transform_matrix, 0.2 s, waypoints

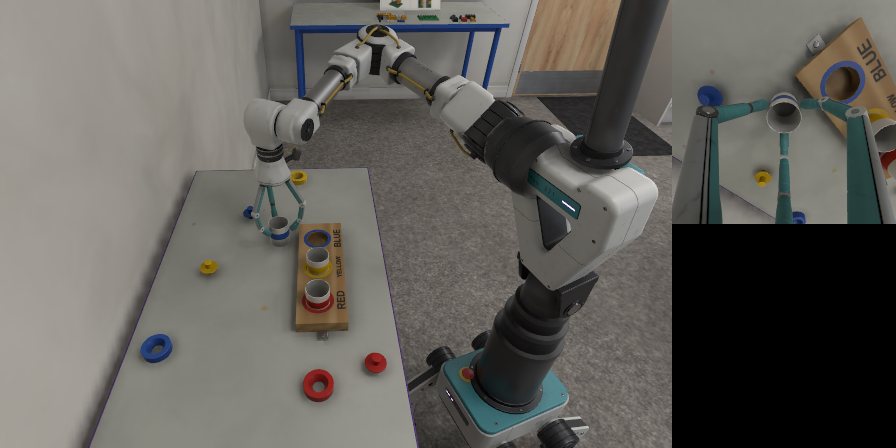R 515 -407 55, 0 0 -100, 0 100 0, 56, tips 0 -34 199, 30 17 199, -30 18 199. Base. Camera 667 403 745, -27 -71 -65, -94 35 0
matrix: -1.000 0.000 -0.002 0.515 0.000 1.000 -0.001 -0.407 0.002 -0.001 -1.000 0.055; gripper: 0.056; thumb: 0.000 -0.034 0.199; index: 0.030 0.017 0.199; middle: -0.030 0.018 0.199
base: 0.000 0.000 0.000

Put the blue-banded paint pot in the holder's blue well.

matrix: -1.000 0.000 -0.001 0.515 0.000 1.000 -0.001 -0.407 0.001 -0.001 -1.000 0.051; gripper: 0.049; thumb: 0.000 -0.029 0.199; index: 0.026 0.015 0.199; middle: -0.027 0.015 0.199
